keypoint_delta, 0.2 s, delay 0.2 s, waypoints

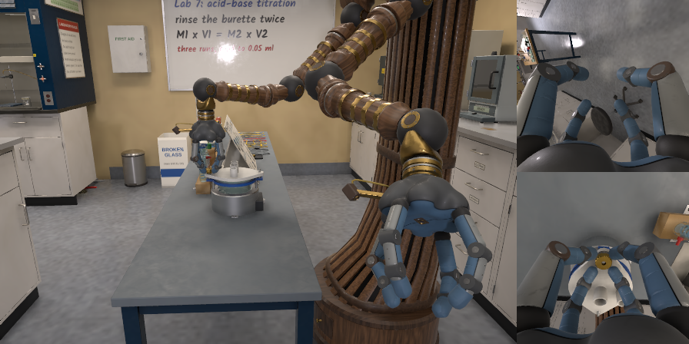R -187 363 1300, 0 100 0, 62 0 78, 34, tips 0 -27 178, 27 1 178, 0 27 178, -27 0 178. L 221 304 431, -22 67 -71, -62 46 64, 70, tips 0 45 179, 45 0 179, 0 -45 179, -45 0 179. Base. Camera 522, 0 28 96, 100 1 0

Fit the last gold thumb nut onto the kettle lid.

R500500500495500494506499507t500495500i505500501m500505501r495500500 L500499501497503502503498497t500500500i501500500m500500500r500500500 B500500500
